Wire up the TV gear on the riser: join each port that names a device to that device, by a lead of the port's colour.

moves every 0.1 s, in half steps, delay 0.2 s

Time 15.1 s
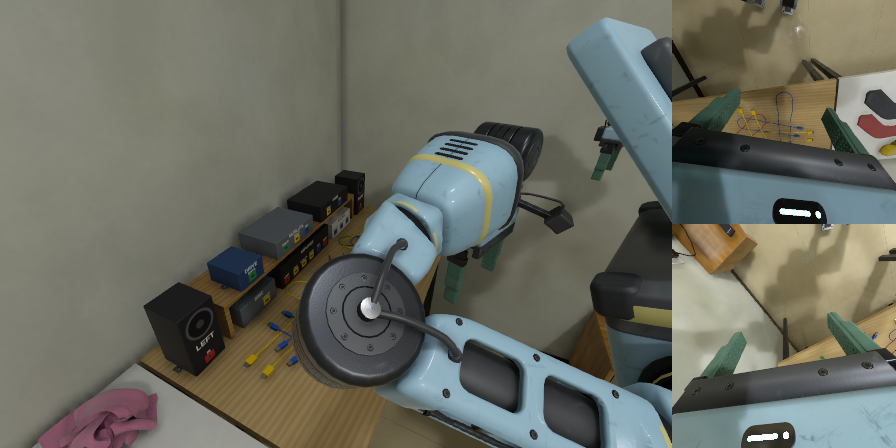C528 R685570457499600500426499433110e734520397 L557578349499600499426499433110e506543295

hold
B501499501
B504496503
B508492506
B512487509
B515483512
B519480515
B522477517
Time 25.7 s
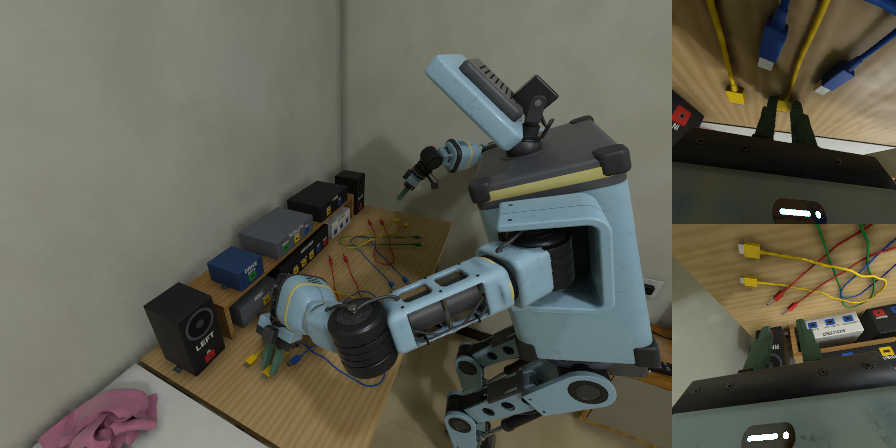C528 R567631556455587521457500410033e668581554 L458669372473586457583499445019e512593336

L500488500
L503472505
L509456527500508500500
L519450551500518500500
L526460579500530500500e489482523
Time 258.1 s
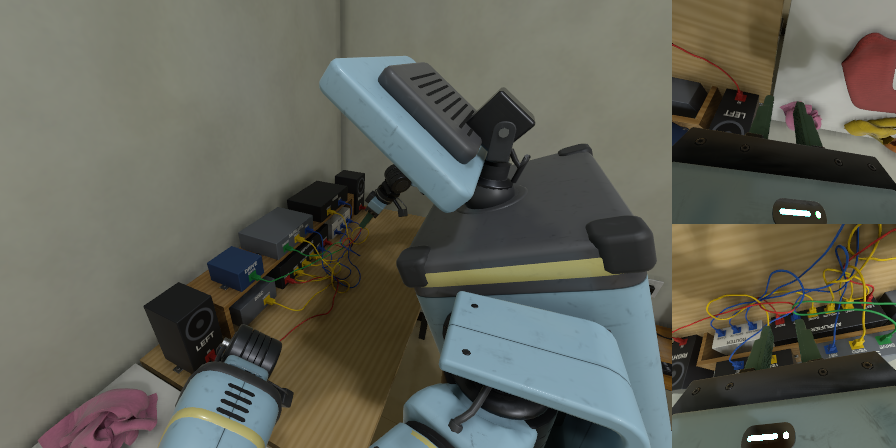C528 R523627489455587521456499410031e624574489 L446638336455587522455499411028e475576248

hold
hold
hold
hold
hold
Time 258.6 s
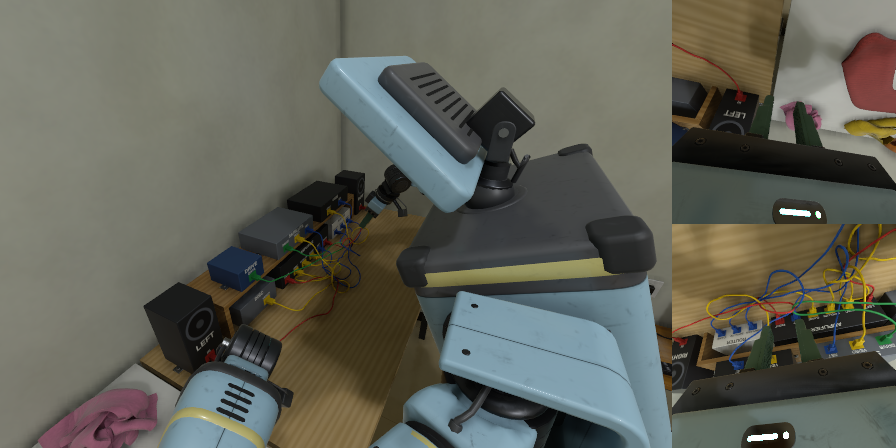C528 R523627489455587521456499410031e624574489 L446638336455587522455499411028e475576248

hold
hold
hold
hold
hold
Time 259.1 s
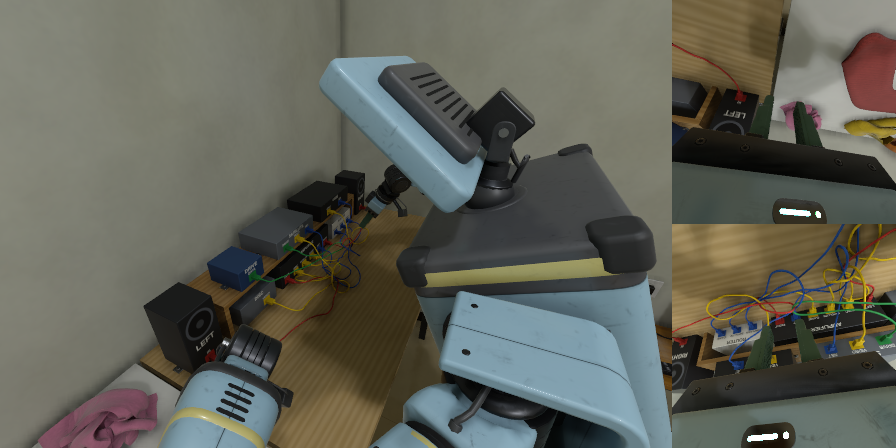C528 R523627489455587521456499410031e624574489 L446638336455587522455499411028e475576248

done
